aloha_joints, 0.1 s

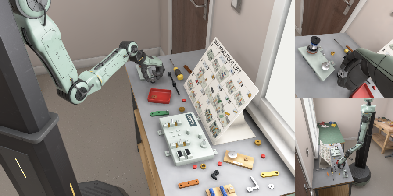R joints 16 5 94 -16 -64 26, 590 -181 36, 2 -2 -100, 78 -63 2, 33, tips 20 30 148, 31 82 150, 8 82 150, -13 49 80. Torso joints 735. Base. Camera -578 -664 965, 70 31 -65, 37 -93 -5
[0.280, 0.085, 1.640, -0.278, -1.112, 0.445, 0.28, 0.020, 0.030, 0.148, 0.031, 0.082, 0.150, 0.008, 0.082, 0.150, -0.013, 0.049, 0.080, 0.735, 0.000, 0.000, 0.000]

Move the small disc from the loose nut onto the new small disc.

[0.281, 0.082, 1.616, -0.282, -1.084, 0.453, 0.24, 0.019, 0.033, 0.148, 0.030, 0.080, 0.149, 0.008, 0.080, 0.149, -0.013, 0.048, 0.079, 0.735, 0.000, 0.000, 0.000]
